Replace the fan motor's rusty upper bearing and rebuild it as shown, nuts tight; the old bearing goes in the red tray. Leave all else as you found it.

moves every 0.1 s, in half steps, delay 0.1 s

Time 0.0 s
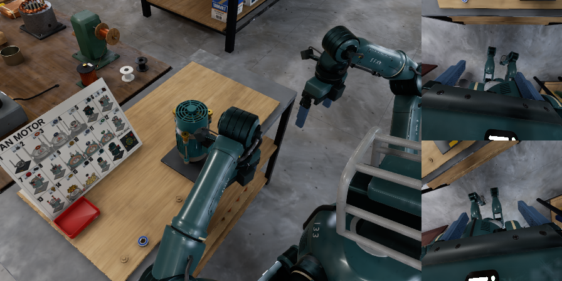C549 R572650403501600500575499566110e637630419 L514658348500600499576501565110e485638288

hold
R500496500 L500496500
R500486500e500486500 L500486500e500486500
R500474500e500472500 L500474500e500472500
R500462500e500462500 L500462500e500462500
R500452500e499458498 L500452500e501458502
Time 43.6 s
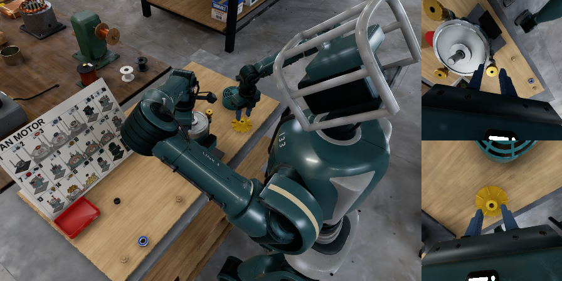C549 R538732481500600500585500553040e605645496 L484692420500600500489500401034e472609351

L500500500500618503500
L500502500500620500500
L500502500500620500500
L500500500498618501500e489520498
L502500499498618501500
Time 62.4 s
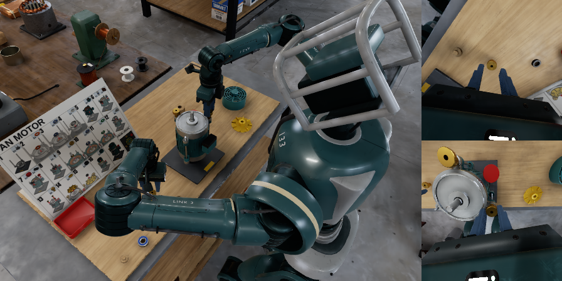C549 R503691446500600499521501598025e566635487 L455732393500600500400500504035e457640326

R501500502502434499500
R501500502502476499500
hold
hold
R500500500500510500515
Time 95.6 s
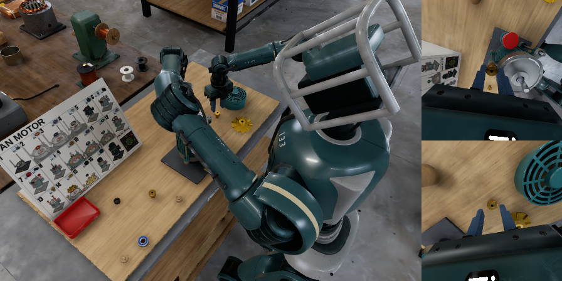C549 R512730492500600500582500557036e584654494 L475692447500600500587500450025e483618375

L501498502500510500515
L501498502500528500509
L500498500500564500500
L500500500498598501500
L500502500500614503500
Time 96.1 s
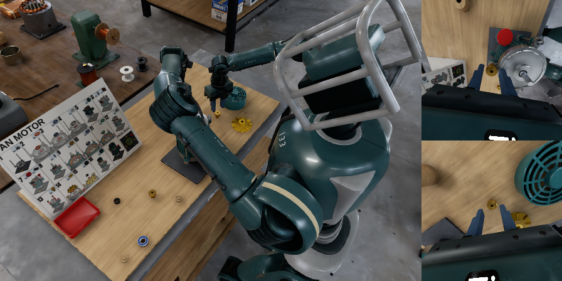C549 R512730492500600500582500557036e584654494 L475692447500600500557500418034e481619374

L500502500500618500500
L499500498498618501500
L499500498498618501500
L502500499498620501500
L500500500500620500500
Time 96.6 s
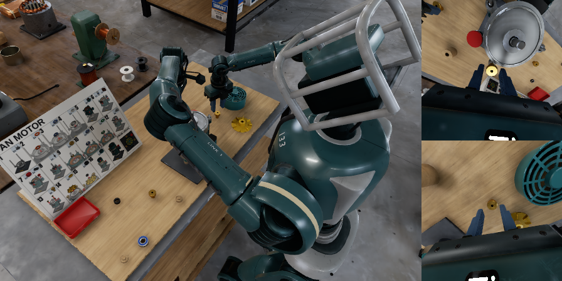C549 R512730492500600500582500557036e584654494 L475692447500600500452500412034e478624373

L500502500500618500500e493510497
L500502500500618500500
L500500500498618501500
L497500500498618501500
L498500501500618500500
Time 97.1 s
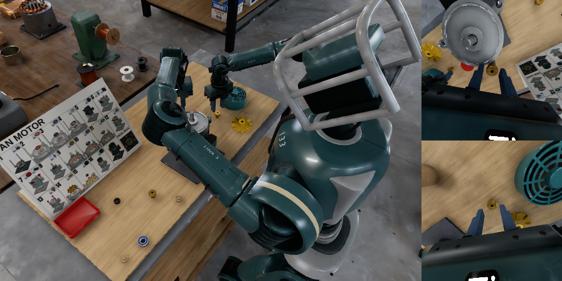C549 R512730492500600500582500557036e584654494 L475692447500600500400500492034e476627373

L500502500500620500500
L502500499500620500500
L500500500498618501500
L500500500498618501500
L500500500500618500500e498504497
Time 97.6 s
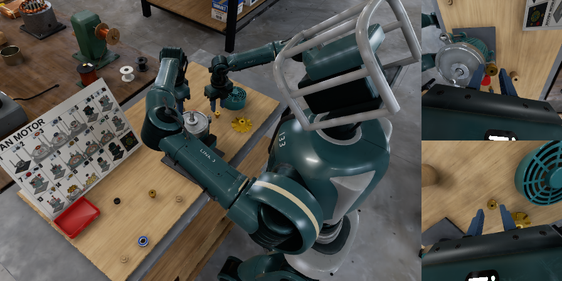C549 R512730492500600500582500557036e584654494 L474692447500600500447500585034e475631372

L500502500500618500500
L500502500500618500500
L500500500498620501500
L500500500498618501500
L500500500500618500500
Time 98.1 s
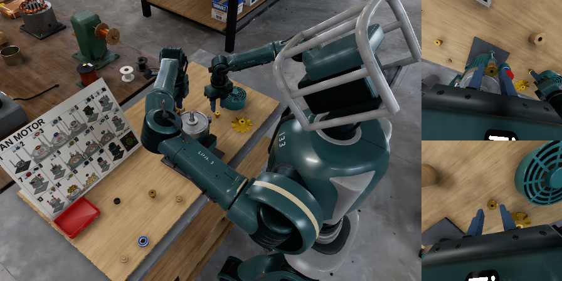C549 R512730492500600500582500557036e584654494 L475692447500600500561500579034e474634372

L500500500500610500500
L497500500500570500500
L500500500500526500500
hold
hold
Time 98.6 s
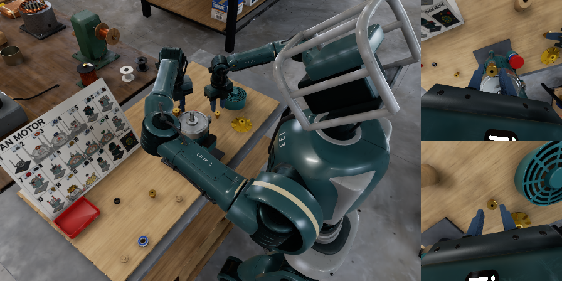C549 R512730492500600500582500557036e584654494 L475692447501600500593499537034e473635372

L500500500500490500466
L500500500500474500500
L500500500500438500500
L500500500500402500500e503486498
L500500500500384500500
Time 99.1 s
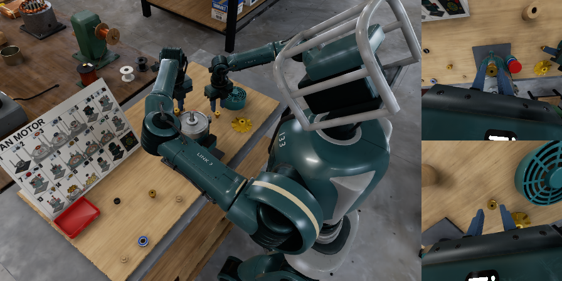C549 R512730492500600500582500557036e584654494 L475692447500600500569500573025e474634372

L500500500500382500500
L500500500500380500500
L500500500502380499500
L500500500502382499500
L500500500502382499500
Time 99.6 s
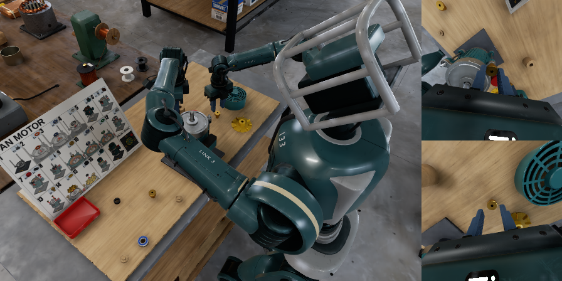C549 R512730492500600500582500557036e584654494 L475692447500600500466500594025e474632372

L500498500503382500500e503486500
L500498500503380500500
L500498500500382500500
L500498500500382500500e508482501
L500498500502380499500
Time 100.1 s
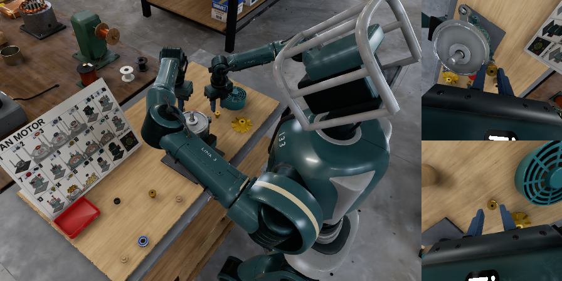C549 R512730492500600500582500557036e584654494 L475692447500600500403500524025e475629372

L500498500502380499500
L500498500502382499500
L500498500502382499500
L500498500502380499500
L502498499502380499500
